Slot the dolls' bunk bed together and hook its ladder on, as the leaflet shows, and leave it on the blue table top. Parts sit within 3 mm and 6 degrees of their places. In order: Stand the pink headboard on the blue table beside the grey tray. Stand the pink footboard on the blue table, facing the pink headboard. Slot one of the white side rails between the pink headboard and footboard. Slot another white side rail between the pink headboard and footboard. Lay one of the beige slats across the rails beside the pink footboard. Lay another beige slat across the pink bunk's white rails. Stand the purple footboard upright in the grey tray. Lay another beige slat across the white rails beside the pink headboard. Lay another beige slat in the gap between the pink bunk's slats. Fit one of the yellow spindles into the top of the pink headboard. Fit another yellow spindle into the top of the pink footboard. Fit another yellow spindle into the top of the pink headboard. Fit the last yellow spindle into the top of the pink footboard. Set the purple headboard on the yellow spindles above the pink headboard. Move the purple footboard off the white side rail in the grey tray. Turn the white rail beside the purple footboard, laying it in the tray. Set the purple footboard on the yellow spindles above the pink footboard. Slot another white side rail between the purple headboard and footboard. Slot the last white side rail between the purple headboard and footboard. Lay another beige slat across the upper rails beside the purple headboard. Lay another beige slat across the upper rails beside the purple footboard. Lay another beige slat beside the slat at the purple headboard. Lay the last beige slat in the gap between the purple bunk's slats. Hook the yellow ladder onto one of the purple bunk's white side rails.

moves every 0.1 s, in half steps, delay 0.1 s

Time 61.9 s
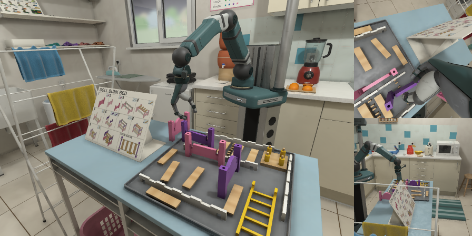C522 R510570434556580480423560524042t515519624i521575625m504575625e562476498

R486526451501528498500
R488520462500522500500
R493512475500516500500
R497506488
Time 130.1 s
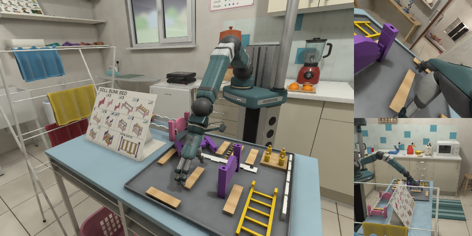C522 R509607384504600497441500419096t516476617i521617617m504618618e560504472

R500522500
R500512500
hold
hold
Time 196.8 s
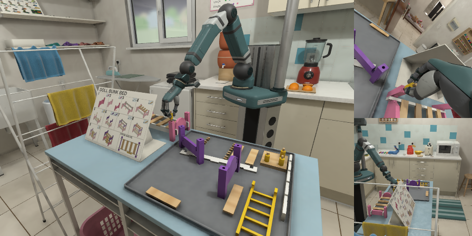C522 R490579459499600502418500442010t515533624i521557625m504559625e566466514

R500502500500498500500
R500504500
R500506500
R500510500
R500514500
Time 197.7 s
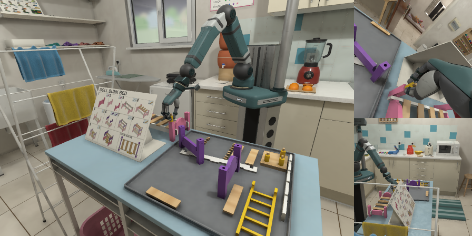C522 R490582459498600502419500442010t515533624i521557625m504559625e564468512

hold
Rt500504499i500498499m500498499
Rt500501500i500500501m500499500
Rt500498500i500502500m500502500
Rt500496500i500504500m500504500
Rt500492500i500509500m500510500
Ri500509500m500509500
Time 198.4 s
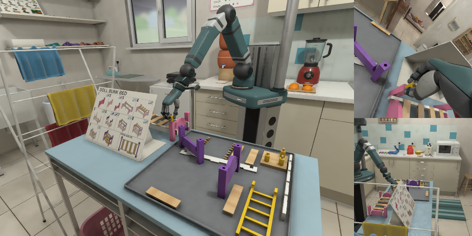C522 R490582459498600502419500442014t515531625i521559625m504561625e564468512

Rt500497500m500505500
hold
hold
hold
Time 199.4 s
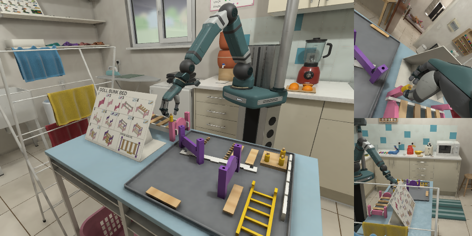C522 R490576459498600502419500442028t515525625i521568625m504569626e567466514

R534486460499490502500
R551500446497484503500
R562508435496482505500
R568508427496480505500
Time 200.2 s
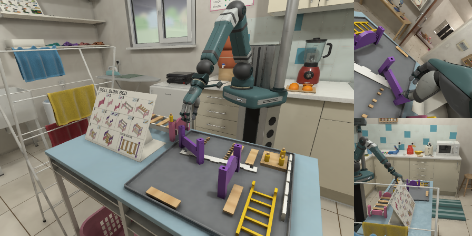C522 R514575433493600497437493423028t515525625i521568625m504569626e575464508

R585514432495480502500
R586514437495480502500
R589514440494478504500
R592516443492478503500
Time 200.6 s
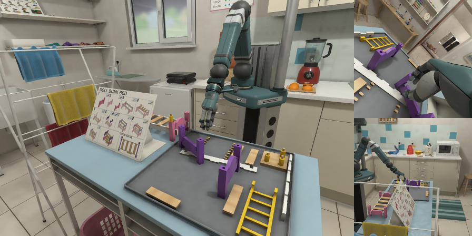C522 R531578419492599492450488414028t515525625i521568625m504569626e579466503

R593518446493480501500
R593520450493480501500
R597520456493480501500
R599520462493480501500
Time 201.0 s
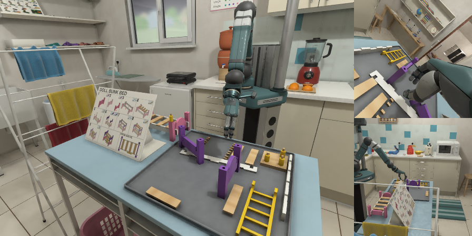C522 R551583408491599485465483408028t515525625i521568625m504569626e583468496

R598522464493480501500
R598524468496480500500
R599524471496480500500
R601524473493480501500
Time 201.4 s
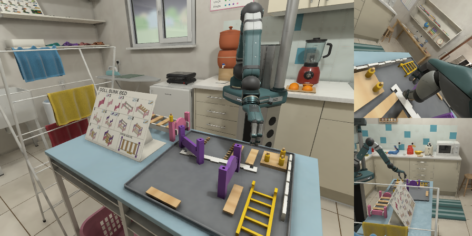C522 R571587400493598480479479404028t515525625i521568625m504569626e589470490

R595522475493480501500
R586520478494484499500
R566514483496488498500
R546510489498492499500
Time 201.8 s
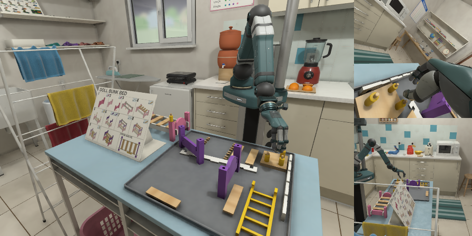C522 R590592395495597475493475403028t515525625i521568625m504569626e595474484

R524504495498496499500
hold
hold
hold
R502518501
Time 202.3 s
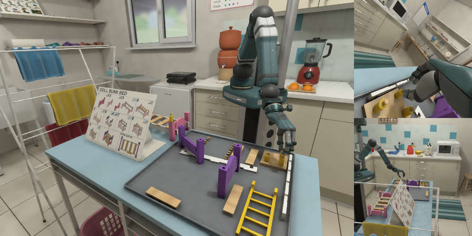C522 R594593394496597474495474404028t515525625i521568625m504569626e597475482

R503538503
R501544503
R500542500
R500532500
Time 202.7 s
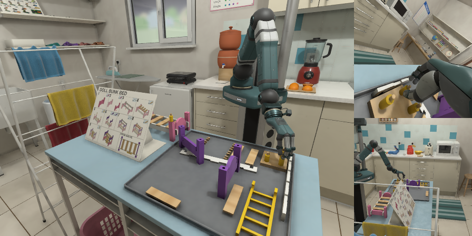C522 R595599394497597474495474403028t515525625i521568625m504569626e597479478

R500522500
R499512502
hold
hold
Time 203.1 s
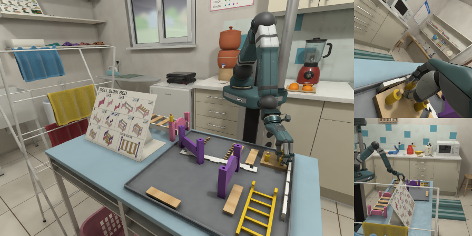C522 R595605394497597474495474404028t515525625i521568625m504569626e597482475

hold
Rt500506500i500496500m500494500
hold
Rt500506500m500494500
Rt500505500i500496501m500494500
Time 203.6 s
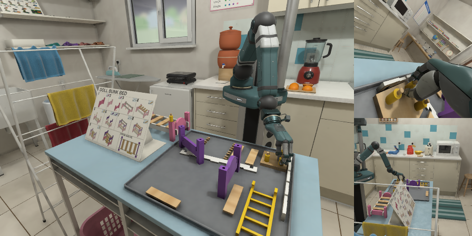C522 R595605394497597474495474404019t516530625i521565625m504564626e597482475

Rt499505500m500494500
Rt499505500i500495500m500494500
Rt500500499i500493499m500499499
Rt500503499i500497499m500497499
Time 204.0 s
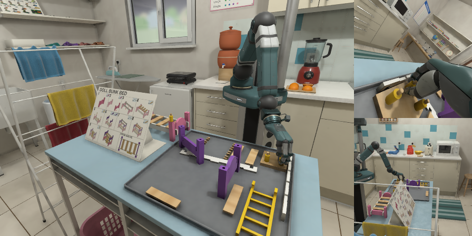C522 R595605394497597474495474404012t515533625i521561626m504559627e597482475

Rt500508498i500496499m501496499
Rt501513497i500495499m501496499
Ri500495498
Rt500511497
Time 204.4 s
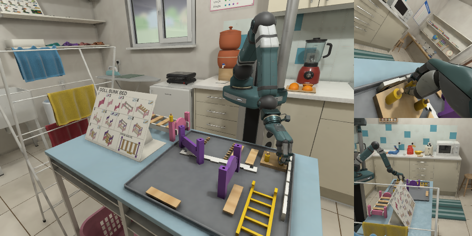C522 R595605394497597474495474404011t516534625i521560626m504559626e597482475

Ri499494498m500495498
hold
hold
Rt501510497
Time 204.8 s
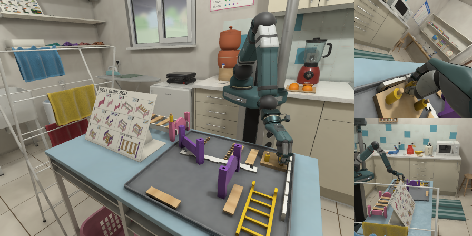C522 R595605394497597474495474404010t515534625i521560626m504559626e597482475

hold
Rt500510497
hold
hold
Rt499510497
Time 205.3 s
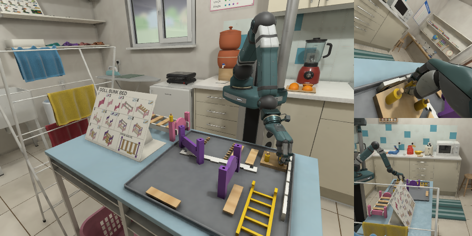C522 R595605394497597474495474404010t516534625i521560626m504559626e597482475

hold
hold
hold
R500474500
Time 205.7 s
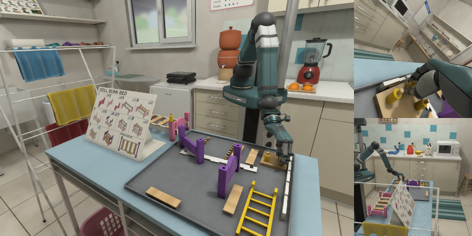C522 R595605394497597474495474404010t515534625i521560626m504559626e597482475

R500448500
R497432503
R490430509
R466436523500506500500
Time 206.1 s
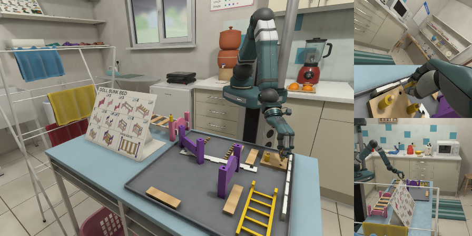C522 R594593395496597474495474404010t515534625i521560626m504559626e597474484

R442446538500512500500
R425460548500516500500
R416472554500520500500
R413476556500522500500
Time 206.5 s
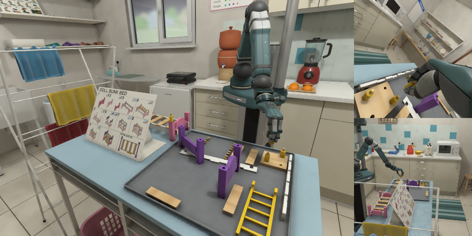C522 R583584402494596474487474404010t515534625i521560626m504559626e594468493

R410478557502522501500
R408480559502522501500
R408480559502524501500
R408478559500524500500
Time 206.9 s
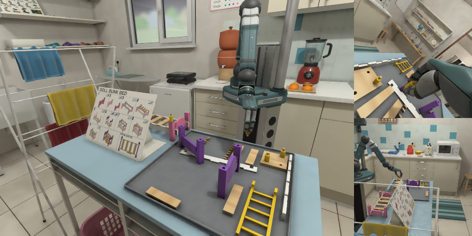C522 R565579414490596476472474408010t515534625i521560626m504559626e590463503

R405478560499524502500
R405478560501524503500
R407480560502524501500
R407480560502526501500
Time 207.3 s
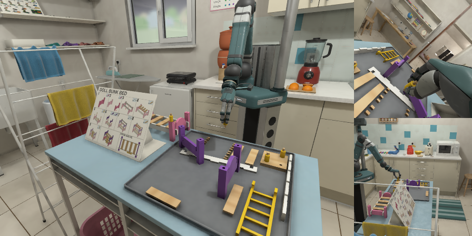C522 R543573428486596478454474415010t515534625i521560626m504559626e587460514

R405480560502526501500
R405482560502526501500
R405484560499524502500
R406484562501524503500
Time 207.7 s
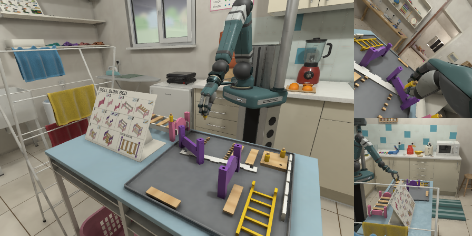C522 R524569441482597481439474425010t515534625i521560626m504559626e585459519

R404484563502524501500
R404486561500524500500
R406490562499524502500
R405490564501522503500
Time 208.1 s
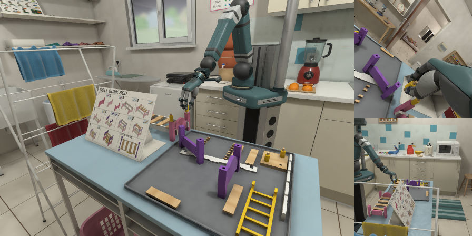C522 R507566452480597484428474436010t515534625i521560626m504559626e582459521

R404492563502522501500
R405496564500522500500
R405496564499522502500
R405500564502520501500
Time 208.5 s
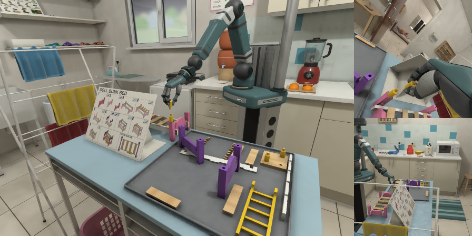C522 R487564465477597488418474449010t515534625i521560626m504559626e576460522

R406502562502518501500
R406506562501518503500
R408512563499518502500
R408518563500516500500
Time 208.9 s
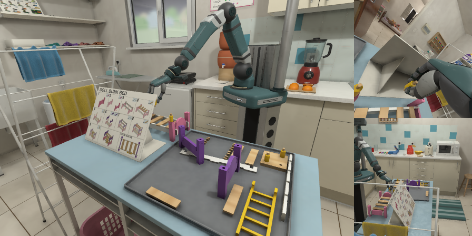C522 R468565477476597492412474461010t515534625i521560626m504559626e566464522

R408522563502516501500
R409528561501514503500
R412530558499514502500
R420528555499512502500
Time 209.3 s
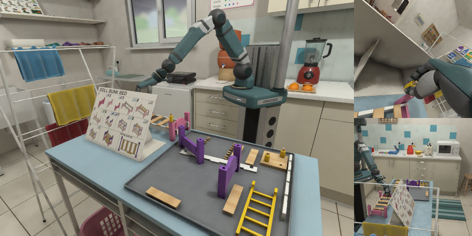C522 R448569490475597495408475472010t515534625i521560626m504559626e554471523

R432526547501510503500
R456526531
R480526516500504500500
R493518506
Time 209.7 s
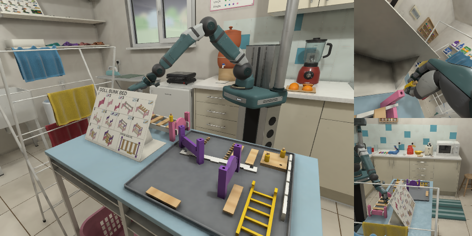C522 R434575500474597497406474478010t515534625i521560626m504559626e543479525

hold
R500502500501500503500
hold
hold
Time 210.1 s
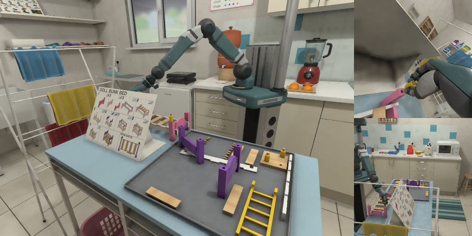C522 R433577500474597497406474479010t515534625i521560626m504559626e542480525

R500500500501500498500
R500502500
R500502500500500496500
R500502500
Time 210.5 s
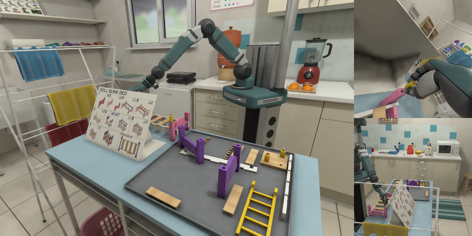C522 R434578500475597497406475479010t515534625i521560626m504559626e542480525

R500502500499500497500
R500502500500500496500
R500502500
R498502499501500498500
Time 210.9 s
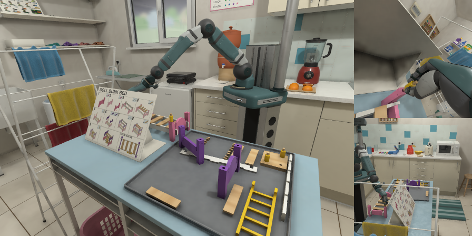C522 R434578500478597497405478479010t515534625i521560626m504559626e541481525

R500502500501500498500
R500502500500500496500
hold
R500500500500500500500
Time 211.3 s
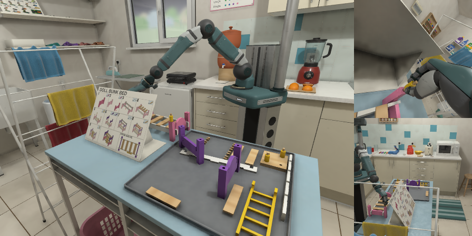C522 R434579500480598497404480479010t515534625i521560626m504559626e541481525

hold
hold
R500502500
R498504499
R498508499
